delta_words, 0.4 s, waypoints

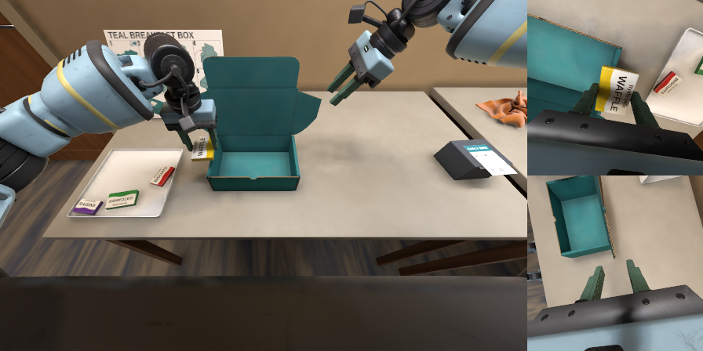R 184 252 436, -47 88 12, 2 -12 99, 40. L -167 348 344, 0 100 -1, -100 0 -9, 58. Base. Head 0 55. Camera 480, 0 82 57, 100 0 0

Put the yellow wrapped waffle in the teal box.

R right 0 L right 143 down 7 near 7 cw 4 close 2 B500500500
